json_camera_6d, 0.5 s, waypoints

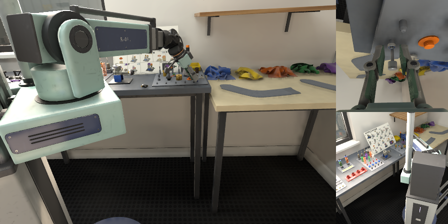R 132 -176 985, 55 67 51, -31 -40 86, 25. Base. Camera 1161, -5 -90 -44
{"arm": {"position": [0.132, -0.176, 0.985], "rotation": [-0.776, 0.630, 0.010, -0.312, -0.398, 0.863], "gripper": 0.025}, "base": [0.000, 0.000, 0.000]}

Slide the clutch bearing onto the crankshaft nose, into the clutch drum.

{"arm": {"position": [0.132, -0.177, 0.985], "rotation": [-0.776, 0.630, 0.009, -0.313, -0.398, 0.862], "gripper": 0.000}, "base": [0.000, 0.000, 0.000]}
